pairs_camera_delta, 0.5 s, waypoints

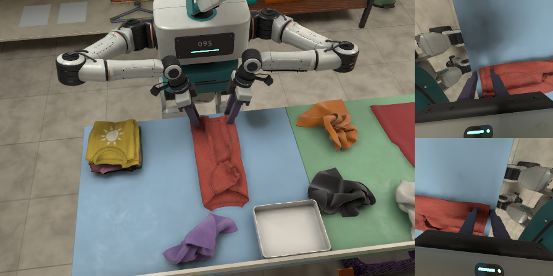R -43 -69 1424, 28 61 74, -10 -75 65, 38. L 81 -80 1431, -24 66 71, 14 75 -65, 38. Base. Camera 1115, -1 -60 -80

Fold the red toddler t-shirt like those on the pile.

R: position x=+0 y=+5 z=-4 rotation rx=+0.1 ry=+0.0 rz=+0.0 grip=-16 | L: position x=+0 y=+6 z=-2 rotation rx=+0.2 ry=+0.0 rz=+0.0 grip=-16 | base forward=+0 left=+0 turn_left=+0.0
